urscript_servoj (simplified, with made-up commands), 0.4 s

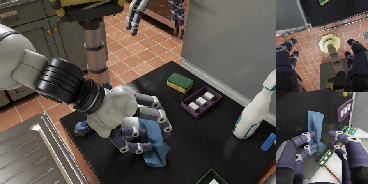R joints 102 27 -111 81 -50 40 133, 862 -8 901, 17 66 -73, 8 73 68, 47, tips 29 -37 235, 29 35 235, -29 35 235, -29 -35 235. L joints -25 147 48 133 133 -63 159, 413 220 1027, 0 0 -100, 0 -100 0, 202, tips 29 117 235, 29 -117 234, -29 -117 234, -29 117 234. Torso joints 548. Camera 1205 -209 1467, -66 28 -70, 39 92 0
right: servoj([1.7742, 0.4782, -1.9303, 1.4109, -0.8760, 0.7008, 2.3256])
right: rq_move(196)
right: set_thumb([0.029, -0.037, 0.235])
right: set_index([0.029, 0.035, 0.235])
right: set_middle([-0.029, 0.035, 0.235])
right: set_ring([-0.029, -0.035, 0.235])
left: servoj([-0.4359, 2.5614, 0.8417, 2.3236, 2.3280, -1.0982, 2.7703])
left: rq_move(0)
left: set_thumb([0.029, 0.117, 0.235])
left: set_index([0.029, -0.117, 0.234])
left: set_middle([-0.029, -0.117, 0.234])
left: set_ring([-0.029, 0.117, 0.234])
set_torso([0.548])

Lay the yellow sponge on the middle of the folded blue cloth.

right: servoj([1.7767, 0.4740, -1.9290, 1.4077, -0.8755, 0.7011, 2.3281])
right: rq_move(198)
right: set_thumb([0.029, -0.035, 0.235])
right: set_index([0.029, 0.035, 0.234])
right: set_middle([-0.029, 0.036, 0.234])
right: set_ring([-0.029, -0.036, 0.234])
